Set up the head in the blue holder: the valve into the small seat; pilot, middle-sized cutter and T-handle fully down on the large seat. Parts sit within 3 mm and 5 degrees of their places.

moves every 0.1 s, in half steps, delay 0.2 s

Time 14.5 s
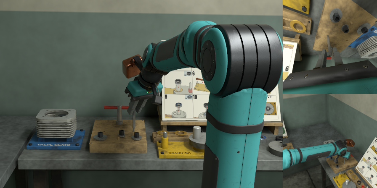C515 R500604579468585543420501439022

hold
hold
R501496497500500500478
hold
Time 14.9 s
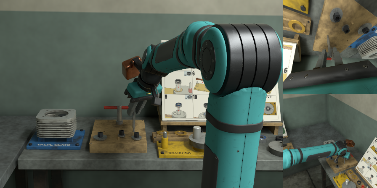C515 R500605580468585542420501439022

hold
hold
hold
hold
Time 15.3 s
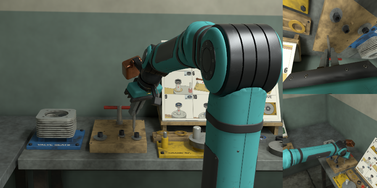C515 R500605579468585542421500439008

R501484497
R501466497
R501438497
R499418498
R492398497
R479392496
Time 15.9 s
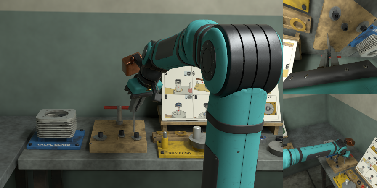C515 R500599579468585542421500439008

R451396493
R422408493
R397426489
R382444486
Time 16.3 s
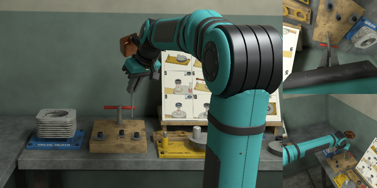C515 R495581579468585542420501439008

R374460486
R371472485
R367480487
R368486484
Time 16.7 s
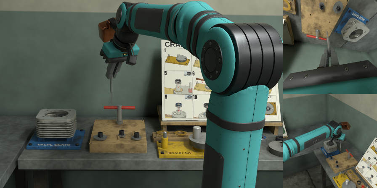C515 R475572577469585543420501440008

R368490484
R368498484
R371512485
R380530485
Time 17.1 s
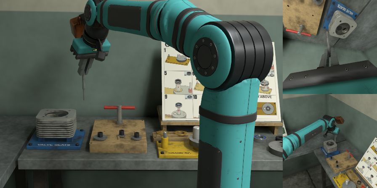C515 R453570575469585543420501440008

R410550490
R442562493
R474560496
R492550497
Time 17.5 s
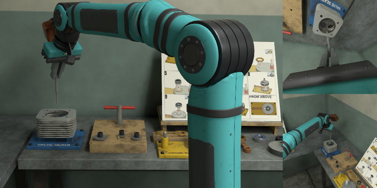C515 R435575574469585543420501440008

R501528497
hold
hold
hold
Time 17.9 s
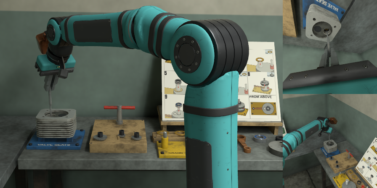C515 R432585573468585542420501439008

hold
hold
hold
R503496501
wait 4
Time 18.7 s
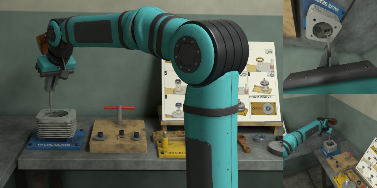C515 R432585573468585542420501439008

R503500497
R501504497
R501508497
R502510499
R502512499
R502512499
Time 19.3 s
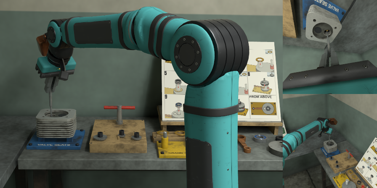C515 R432586573468585542420501439008

R501514497
R501512497
R503512497
R502510499
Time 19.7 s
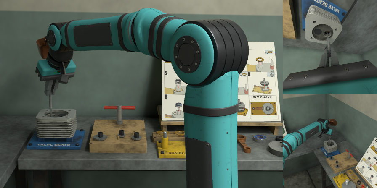C515 R432588573468585542420501439008

R502512499
R502512499
R502512499
R504512498
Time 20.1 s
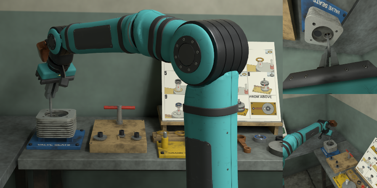C515 R432591573468585542420501439008

R502512499
R502512499
R502512499
R502512499
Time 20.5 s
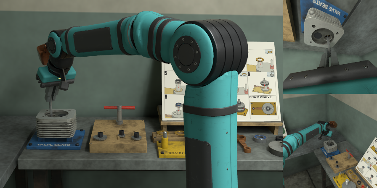C515 R432593573468585542421500439008

R502512499
R502512499
R502512499
R502510499
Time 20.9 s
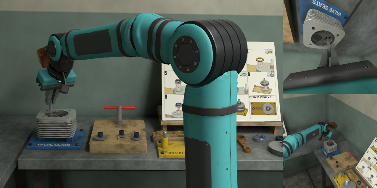C515 R432596573468585542420500439008

hold
hold
R502498499500500500514
R504496498
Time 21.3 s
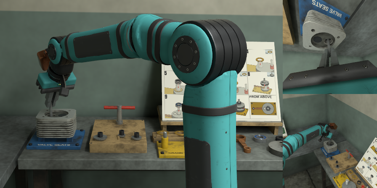C515 R432597573468585542420500439008

R508482492
R514466483
R531450471500504500500
R548442466500508500503
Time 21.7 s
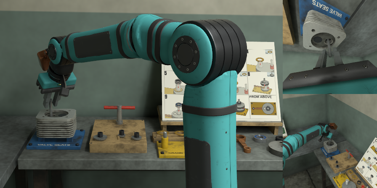C515 R432596573468585542420500439022

R574456465500516500500
R595478469500524500503
R618502474500530500500
R632516477500534500503
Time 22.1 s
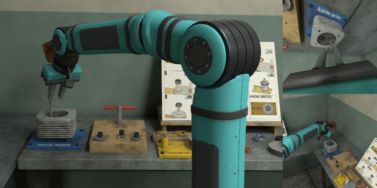C515 R439589568470585544418500443025

R639524478499534498500
R643528476499536498500
R643530476499534498500
R643528476499534498506
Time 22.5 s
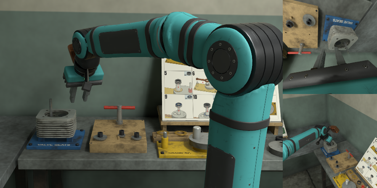C515 R462591564479585549408500461031

R643528476499536498500
R639530478499536498500
R625538482499534498500
R605544486499528498500
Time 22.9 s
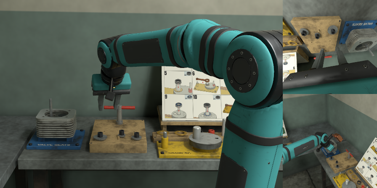C515 R483596560488585551403500477037

R570548495501520497500
R538544503501512497500
R515530504
R505516502
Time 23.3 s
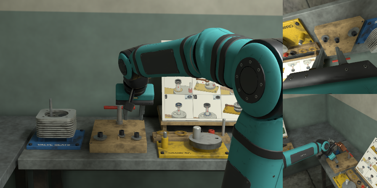C515 R503604558497585552400500495037

hold
hold
hold
hold
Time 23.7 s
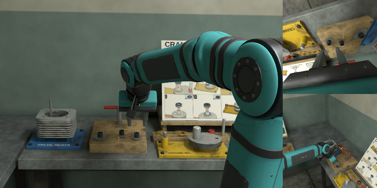C515 R504607558499585552400501497037

hold
R499498498
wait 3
R501506502500500500497
R501516506500500500492
R500530509
R500538511499500503500
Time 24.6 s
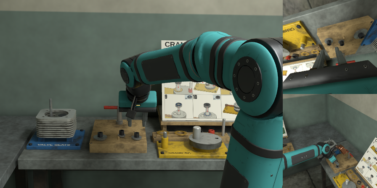C515 R504608559499585552400501497029

R499538507
R502532504
R500520500
R502510499
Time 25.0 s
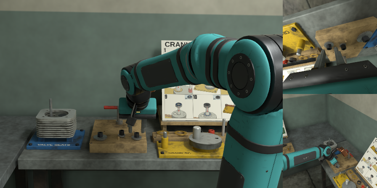C515 R503615561498586552400500497029

R501504497
hold
R501500497500500500471
hold
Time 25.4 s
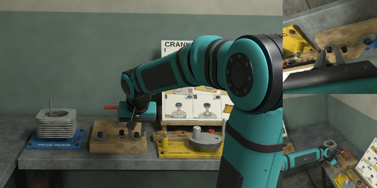C515 R503616561498585552400499497029

hold
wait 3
R502484499
R499466498
R494434501
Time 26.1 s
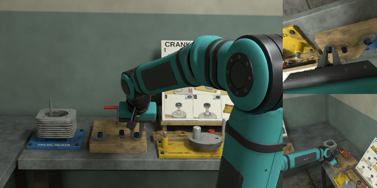C515 R503616560498586552400500497016

R483412501
R457402506
R428406510
R402420515
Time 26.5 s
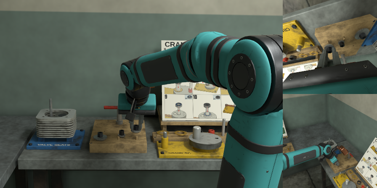C515 R502608561498586552400500497016

R388434519
R380446520
R375454520
R373458519
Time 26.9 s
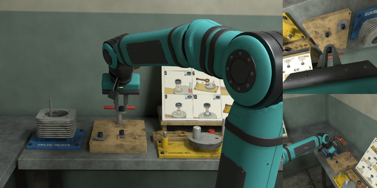C515 R486593564499586552400500497016

R373462519
R373464519
R375464520
R375464520
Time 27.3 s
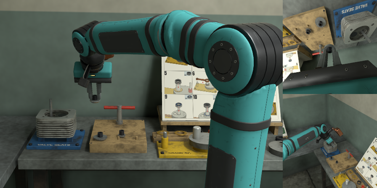C515 R464586567499586552400500497016

R377466519
R388482519
R406500515
R439520510
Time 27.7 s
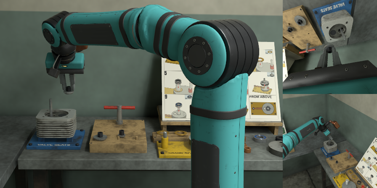C515 R443581571498586552400500497016

R471530504
R493522499
R502512499500500500500
hold
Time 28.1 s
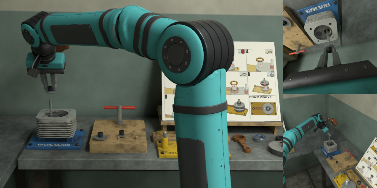C515 R433584573498586552400500497016

R502498499
hold
hold
hold
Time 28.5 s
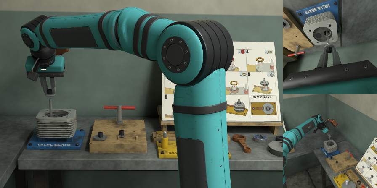C515 R432585573498586552400500497016

hold
R504498500
hold
hold
R504496498
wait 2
R502500499
R502504499
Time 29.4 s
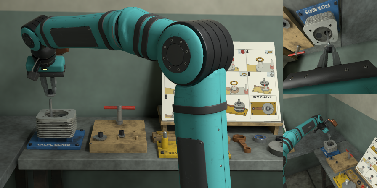C515 R433585573498586552400500497016

R501508497
R503512497
R503512497
R504512498
